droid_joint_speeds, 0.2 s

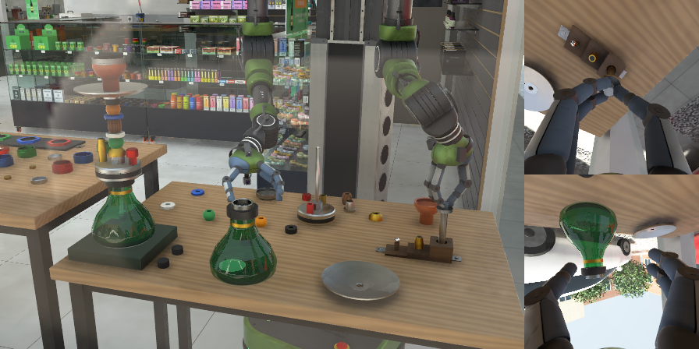R joints -38 -11 75 -91 -32 -4, 467 36 835, 60 65 -47, -74 68 0, 101, tips 0 -60 145, 12 58 146, -12 58 146. L joints 33 -13 99 -39 -97 -77, 275 429 843, 0 0 -100, -74 67 0, 4, tips 0 10 144, 12 -10 145, -12 -11 146. Torso joints 757. Base. Camera 1451 727 1277, -79 -54 -31, -56 83 0

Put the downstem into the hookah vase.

[0.00, 0.00, 0.00, 0.00, 0.00, 0.00, 0.20, 0.000, 0.000, 0.000, 0.000, 0.000, 0.000, 0.000, 0.000, 0.000, 0.00, -0.03, 0.30, -0.03, -0.21, -0.17, 1.00, 0.000, 0.000, 0.000, 0.000, 0.000, 0.000, 0.000, 0.000, 0.000, 0.000, 0.000, 0.000, 0.00]
